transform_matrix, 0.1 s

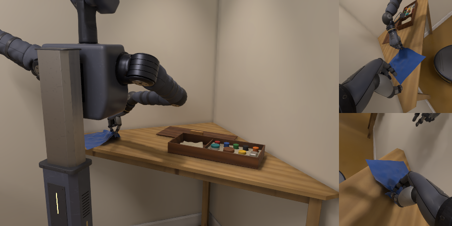R 433 151 57, 0 0 -100, -13 99 0, 0, tips 15 41 122, 17 55 124, 7 45 63, -10 43 56, -22 42 51. L 316 406 202, 0 0 -100, -61 79 1, 17, tips 15 -25 125, 15 -69 125, 6 -43 75, -10 -40 66, -21 -39 60. Base. Camera -895 -743 550, 89 38 -24, 40 -92 1
right matrix: -0.992 -0.129 0.002 0.433 -0.129 0.992 -0.002 0.151 -0.002 -0.002 -1.000 0.057; gripper: 0.000; thumb: 0.015 0.041 0.122; index: 0.017 0.055 0.124; middle: 0.007 0.045 0.063; ring: -0.010 0.043 0.056; little: -0.022 0.042 0.051
left matrix: -0.789 -0.615 -0.004 0.316 -0.615 0.789 0.004 0.406 0.000 0.006 -1.000 0.202; gripper: 0.017; thumb: 0.015 -0.025 0.125; index: 0.015 -0.069 0.125; middle: 0.006 -0.043 0.075; ring: -0.010 -0.040 0.066; little: -0.021 -0.039 0.060
base: 0.000 0.000 0.000

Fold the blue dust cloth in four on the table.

right matrix: -0.993 -0.121 0.002 0.436 -0.121 0.993 -0.002 0.136 -0.002 -0.002 -1.000 0.057; thumb: 0.017 0.052 0.118; index: 0.019 0.043 0.120; ring: -0.010 0.043 0.057
left matrix: -0.789 -0.615 -0.004 0.316 -0.615 0.789 0.005 0.406 0.000 0.006 -1.000 0.202; thumb: 0.015 -0.024 0.125; ring: -0.010 -0.040 0.067; little: -0.021 -0.040 0.060
